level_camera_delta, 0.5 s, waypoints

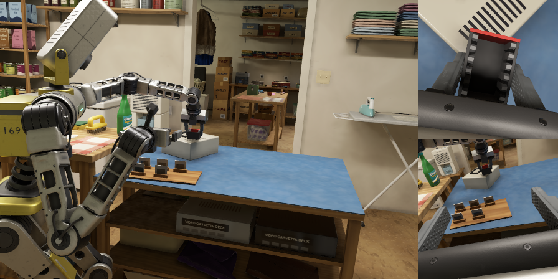R -137 234 1084, 19 7 98, 98 -1 -19, 110. L -54 357 1692, 4 88 48, 100 0 -8, 59. Base. Camera 1280, 1 22 97, 100 -5 0

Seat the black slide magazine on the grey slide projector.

R500500500 L502490610500565499496 B500500500
